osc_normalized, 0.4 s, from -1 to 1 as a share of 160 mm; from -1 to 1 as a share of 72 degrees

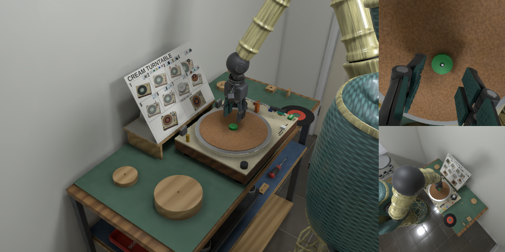R 545 -260 199, 0 -2 -100, -98 21 -1, 51. Base. Camera 164 891 1042, 36 -71 -60, -89 -45 -1

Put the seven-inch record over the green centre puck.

[0.002, -0.001, -0.001, 0.000, 0.000, 0.000, 0.08, -0.316, 0.002, -0.013]
